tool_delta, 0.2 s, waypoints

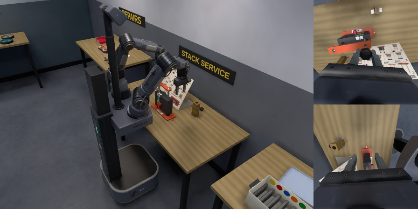R 175 857 1364, -1 100 1, -83 0 -55, 54. L 19 840 1601, 0 100 0, -32 0 95, 34. Base. Camera 1897, 0 58 81, 100 0 0

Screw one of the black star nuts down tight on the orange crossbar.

R500500500500500500500 L501500525500500499494 B500500500
